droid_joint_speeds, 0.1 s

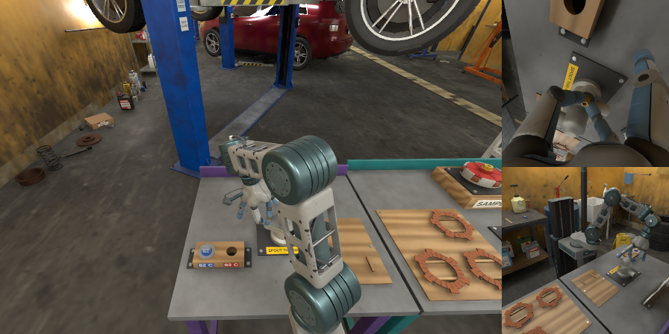R joints -3 -30 16 106 36 72 23, 511 83 964, -15 -32 -94, 92 -40 -1, 8, tips 0 -13 156, 109 0 150, 0 13 156, -109 0 150. Torso joints 572. Base. Camera 26 160 1557, 79 -3 -61, -4 -100 0

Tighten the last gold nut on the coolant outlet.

[-0.13, 0.80, 0.16, -0.32, -1.00, 0.53, 2.14, 1.00, 0.000, -0.069, 0.030, 0.040, 0.000, -0.026, 0.000, 0.101, 0.050, -0.030, 0.000, -0.025, -0.001, 0.000, 0.000, 0.00]
